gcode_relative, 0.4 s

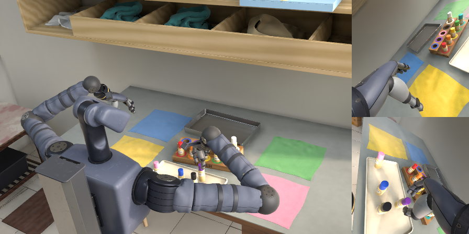R 446 -143 99, 0 0 -100, 64 76 0, 38, tips 15 20 124, 23 73 125, 6 73 125, -10 40 66, -22 39 59. L 470 260 222, 0 0 -100, -94 34 0, 96, tips 15 12 123, 21 -106 124, 4 -106 125, -13 -107 122, -28 -104 102. Base. Camera -686 -818 1128, 71 48 -52, 51 -85 -10

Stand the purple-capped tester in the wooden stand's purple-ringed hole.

T1 G91 G1 X-0.2 Y0.3 Z-12.9
